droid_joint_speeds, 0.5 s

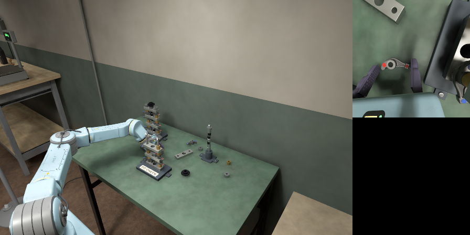R joints -59 91 -83 81 -98 -68 69, 665 148 16, 27 -50 -82, -89 -45 -1, 72. Torso joints 496. Base. Camera -26 -592 767, 67 58 -47, 63 -77 -5

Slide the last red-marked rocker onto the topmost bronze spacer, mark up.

[0.00, -0.01, 0.01, 0.00, 0.00, -0.01, 0.00, 0.72, 0.000, 0.000, 0.000, 0.000]
